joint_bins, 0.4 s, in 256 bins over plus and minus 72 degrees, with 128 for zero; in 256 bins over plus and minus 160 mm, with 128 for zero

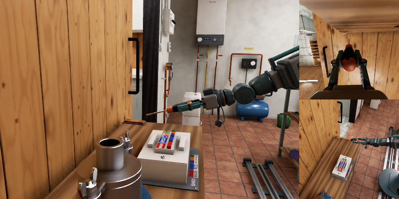R joints -1 61 7 7 -1 12 1, 684 7 89, 96 1 -29, -1 100 0, 32. Torso joints 691. Camera 629 918 309, 19 -96 -21, -98 -20 2

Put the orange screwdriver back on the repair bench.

127 110 140 140 132 164 124 2 128
